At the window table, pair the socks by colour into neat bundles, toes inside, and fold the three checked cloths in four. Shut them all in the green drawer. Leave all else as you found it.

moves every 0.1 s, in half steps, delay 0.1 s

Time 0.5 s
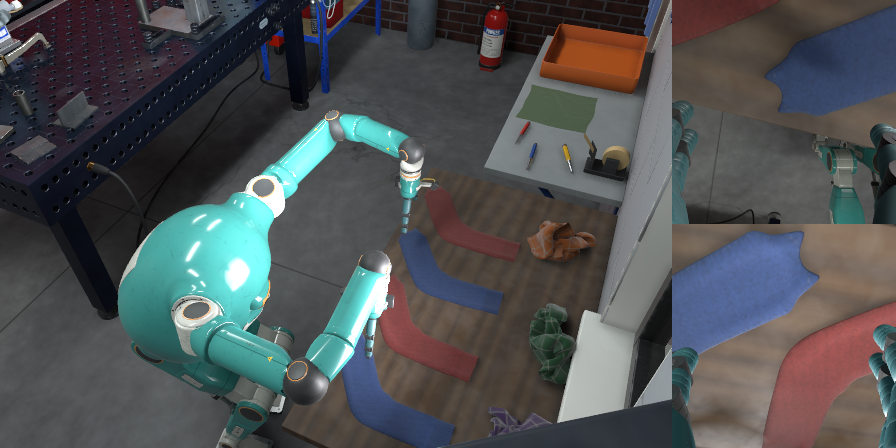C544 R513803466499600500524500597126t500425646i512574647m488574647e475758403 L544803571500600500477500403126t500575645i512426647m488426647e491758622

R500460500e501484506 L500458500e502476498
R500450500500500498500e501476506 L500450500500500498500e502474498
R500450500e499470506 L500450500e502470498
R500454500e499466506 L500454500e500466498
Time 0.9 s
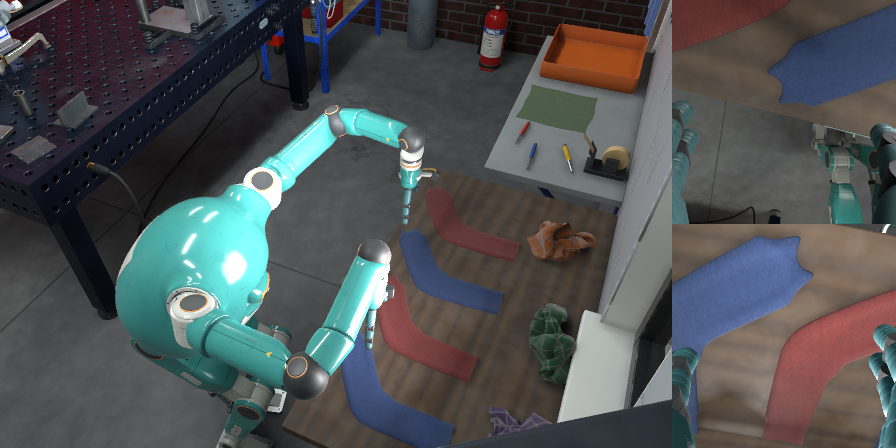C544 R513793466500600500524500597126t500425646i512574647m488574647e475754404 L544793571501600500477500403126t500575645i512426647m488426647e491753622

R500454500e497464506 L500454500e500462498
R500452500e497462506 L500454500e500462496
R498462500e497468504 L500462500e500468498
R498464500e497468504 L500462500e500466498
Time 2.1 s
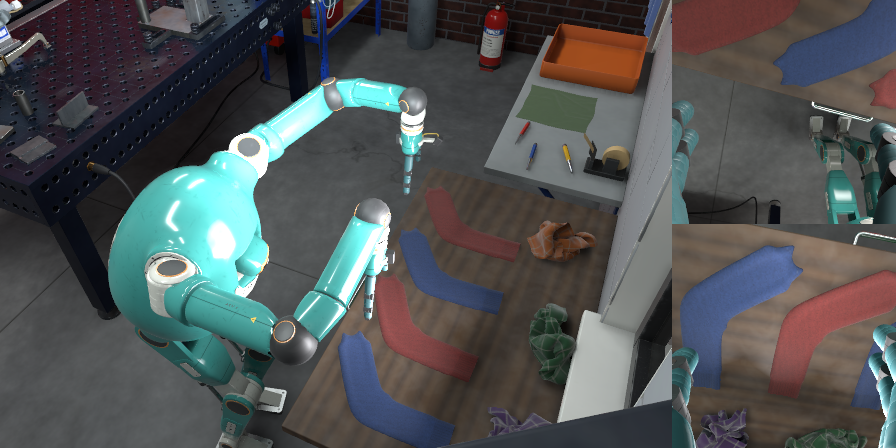C544 R513763466501600500524500597126t500425646i512574647m488574647e472729408 L544763571502600500477500403126t500575645i512426647m488426647e490728619

R498460500e483458512 L498462500e491458495
R500456502e482454514 L500456500500500498500e489454493
R500460500e480456515 L500460500e489458491
R500468500e478464517 L500466498e490464487
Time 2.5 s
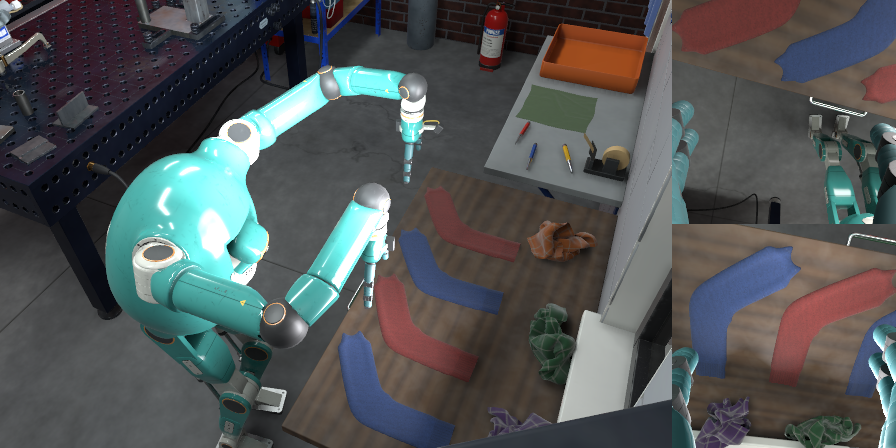C544 R513754466501600500524500597126t500425646i512574647m488574647e468719410 L544754571503600500477500403126t500575645i512426647m488426647e488718618

R500472500e474468521 L502472498500500502500e488464483
R502486500500500502500e473474525 L502486500e486470482
R502500500500500504500e484492520 L502500500500500502500e492486485
R502510500e497510508 L502510500500500504500
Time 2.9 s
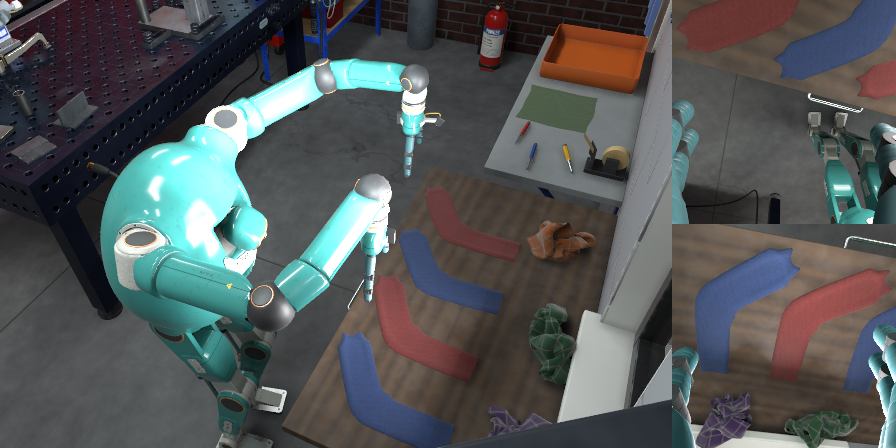C544 R513749466500600500524500597126t500425646i512574647m488574647e463712415 L544749571502600500477500403126t500575645i512426647m488426647e485710614

R502510498500500502500
hold
hold
hold
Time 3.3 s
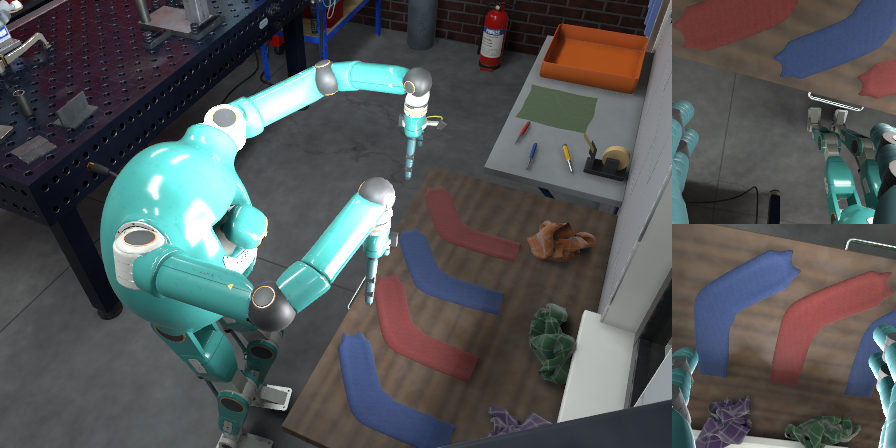C544 R513751466499600500524500597126t500425646i512574647m488574647e462713416 L544751571500600500477500403126t500575645i512426647m488426647e486711613

B501501499
B509504494
B522510485
R506500501 B535517477
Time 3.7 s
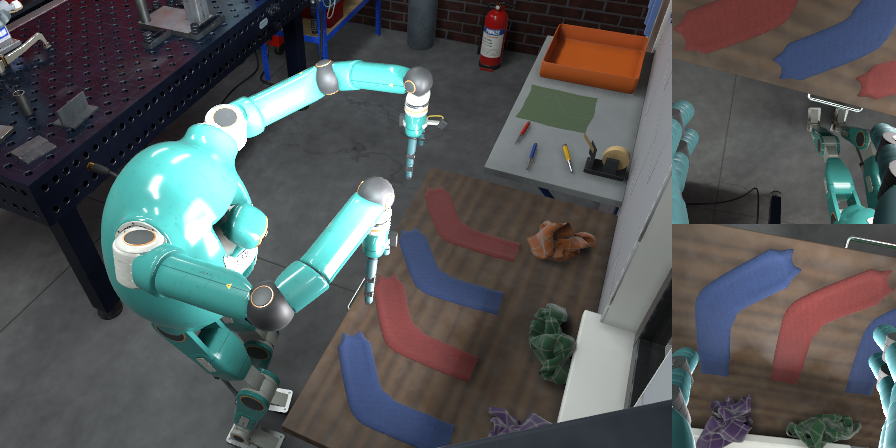C544 R514750465500600500525500597126t500425646i512574647m488574647e463713416 L546750570500600500476500403126t500575645i512426647m488426647e488710613

B545521470
B551524466
B554525464
B552524465
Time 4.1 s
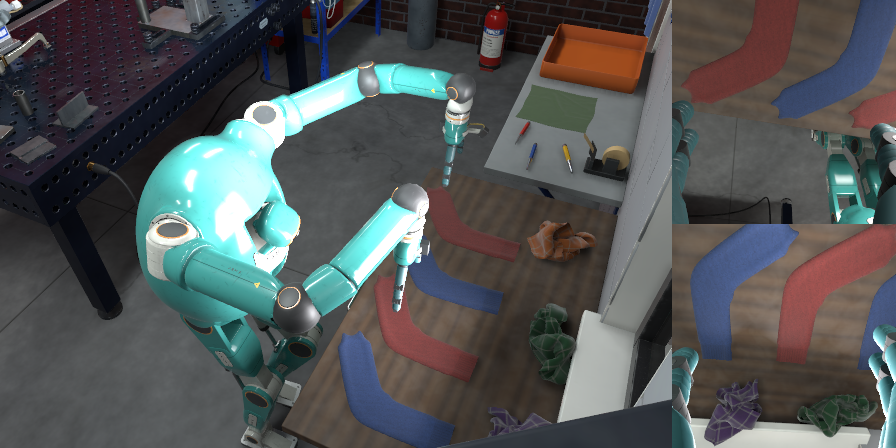C544 R532750458499600500534500594126t500425646i512574647m488574647e474713414 L574750560500600500467500406126t500575645i512426647m488426647e516711609

B546521469
B537517475
B524511483
B510505493
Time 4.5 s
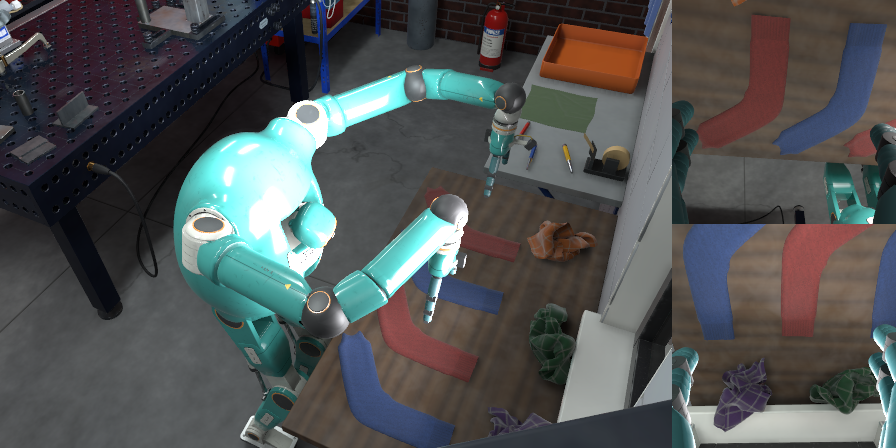C544 R548751451499600500542500591126t500425646i512574647m488574647e487713411 L599751548499600500459500409126t500575645i512426647m488426647e547710601

hold
hold
hold
hold
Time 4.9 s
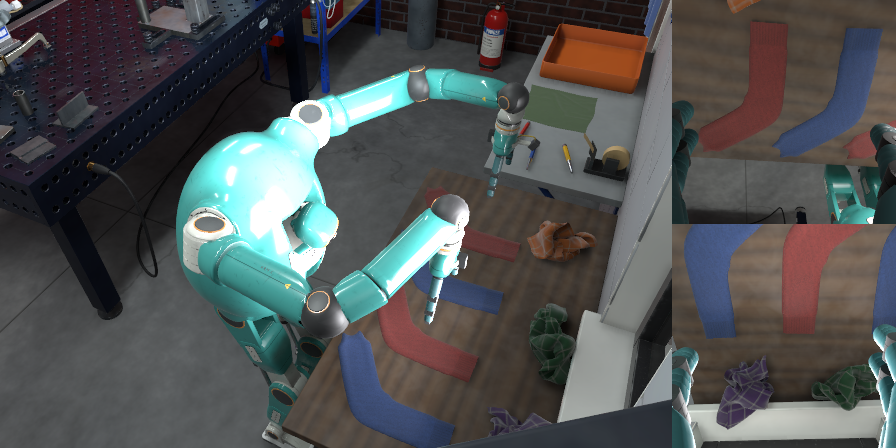C544 R547750450499600500543500590126t500425646i512574647m488574647e488713411 L598750547500600500458500409126t500575645i512426647m488426647e550710600

hold
hold
hold
R500500500 L500500500 E497504
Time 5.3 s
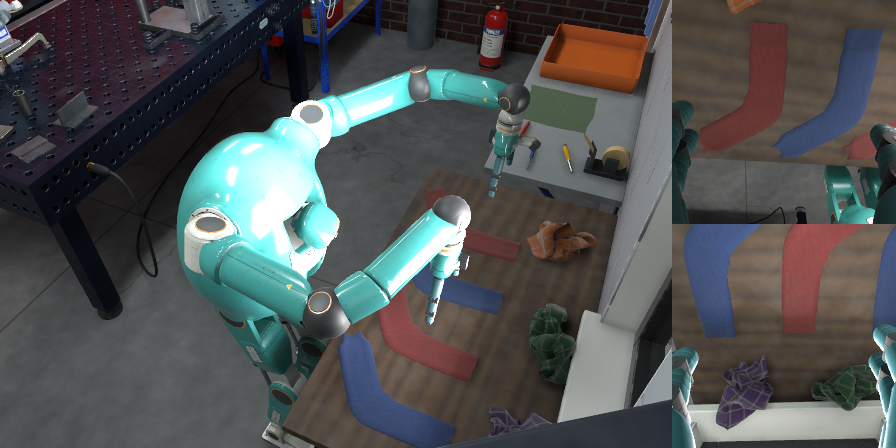C544 R548750450499600500543500590126t500425646i512574647m488574647e488713411 L599750547500600500458500409126t500575645i512426647m488426647e550710600

E485519
E472536
E467542
E476531
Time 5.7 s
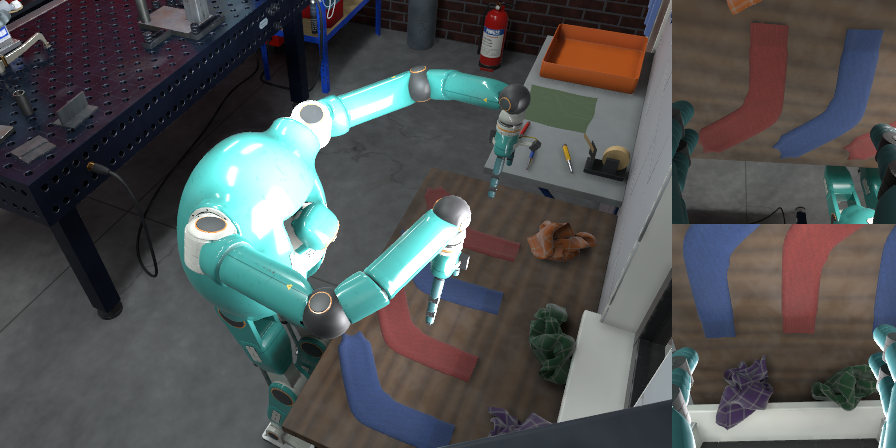C544 R548751450499600500543500590126t500425646i512574647m488574647e488713411 L599750547500600500458500409126t500575645i512426647m488426647e550710600

hold
hold
hold
hold
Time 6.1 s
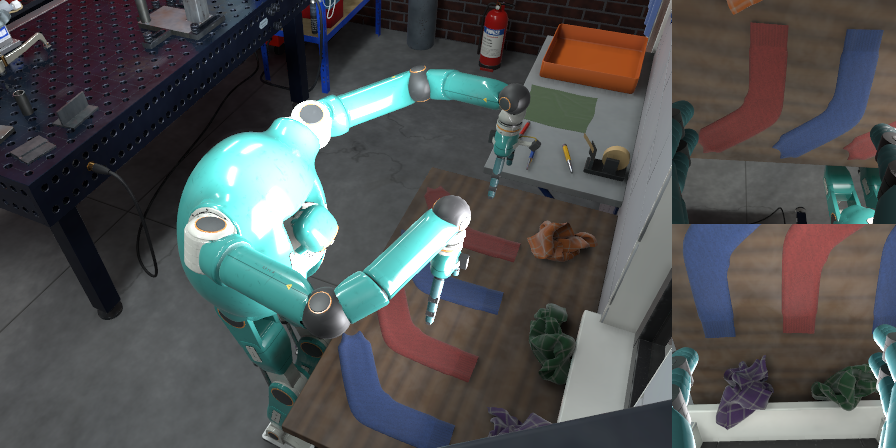C544 R548750450499600500543500590126t500425646i512574647m488574647e488713411 L599750547500600500458500409126t500575645i512426647m488426647e550710600

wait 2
R503508501500506500500t500505500i500495500m500495500 L489508496500498500500t500495500i500505500m500505500
R504516500500514500500t500512500i500488500m500488500e500496500 L475516490500496500500t500488500i500512500m500512500
R509524500500524500500e499490498 L462524485500492500500t500488500i500512500m500512500
R513528500500530500500t500510499i500490499m500490499e500486500 L453528481500490500500t500490500i500511500m500511500
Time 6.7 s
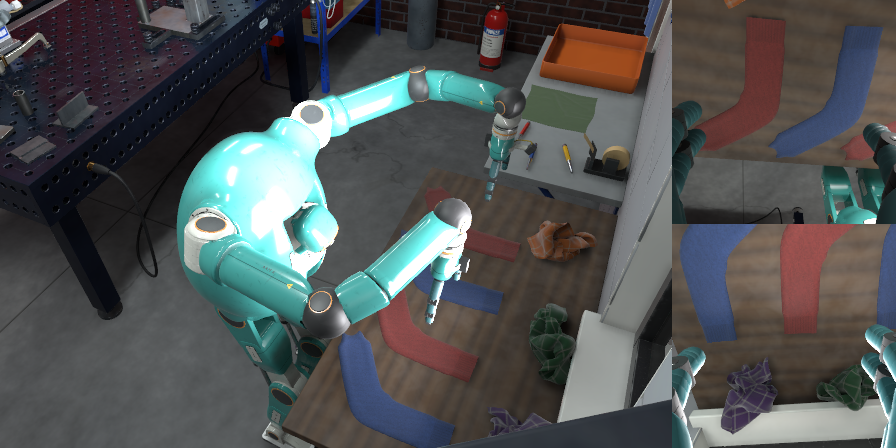C544 R549753450499600500549500587115t500433646i512565647m488565647e488713411 L596753545500600500460500408116t500567646i512434647m488434647e550711601

R513534500500532500500t500507500i500489500m500489500e501492502 L448534481500488500500t500493500i500511500m500511500
R513532500499534498500t500506500i500489500m500489500e502500504 L447532479500488500500t500495500i500511500m500511500
R513532500502534499500t500506500i500488500m500488500e503510505 L447534479500490500500t500495500i500511500m500511500
R513534500502532499500t500506500i500489500m500489500 L447536479501490502500t500494500i500511500m500511500
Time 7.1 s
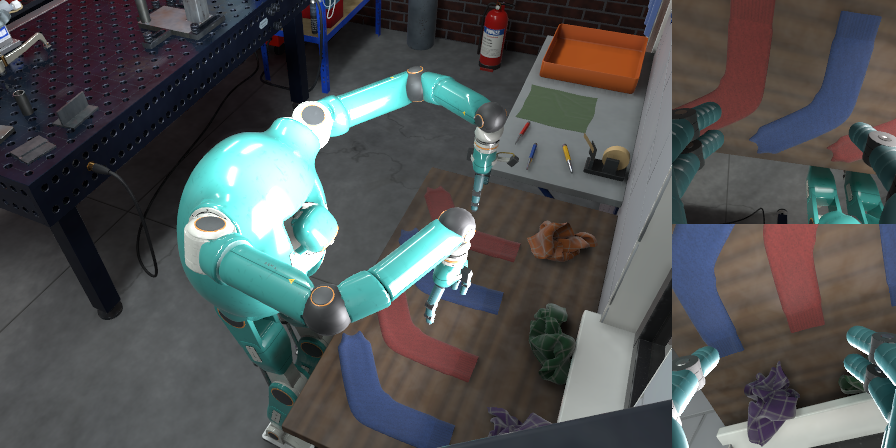C544 R552760450499600500569500572093t500442646i512553647m488553647e489712412 L584760541501600500468500405093t500558646i512448647m488448647e549713604

R513534500500532500500t500507500i500488500m500488500 L448534481501490502500t500492500i500511500m500511500
R514534502500534500500t500508500i500489500m500489500 L447534479498490501500t500492500i500511500m500511500
R514534502500534500500t500509500i500495500m500495500 L447534479498488501500t500491500i500505500m500505500
R513534500499532498500t500509500i500495500m500495500 L450532480500488500500t500491500i500505500m500505500
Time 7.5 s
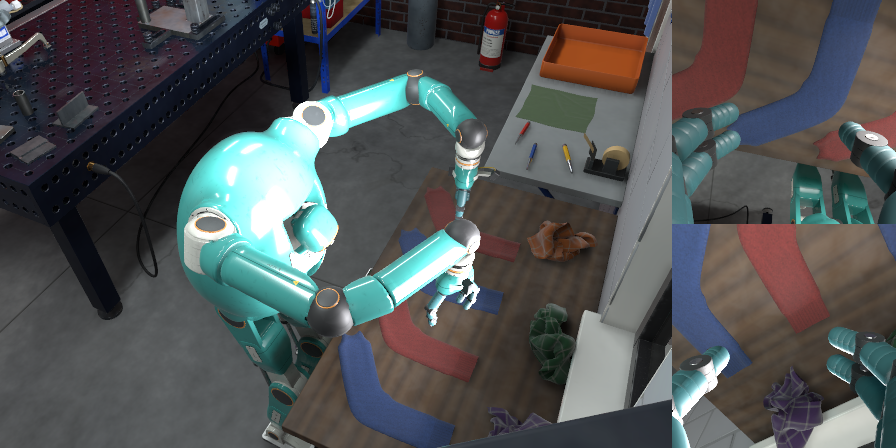C544 R555767450499600501585500553072t500451646i512539647m488539647e490715413 L573767536500600500476500403072t500550646i512460647m488460647e548716606

R513532500499532498500t500509500 L449534478500490500500t500491500
R513532500500532500500t500504500i500499500m500499500 L447534479501490502500t500492500
R513534500500532500500t500504499i500494499m500494499 L448532481500490500500t500496499i500506499m500506499
R513534500500532500500t500503500i500499500m500499500 L448534481500490500500i500501500m500501500
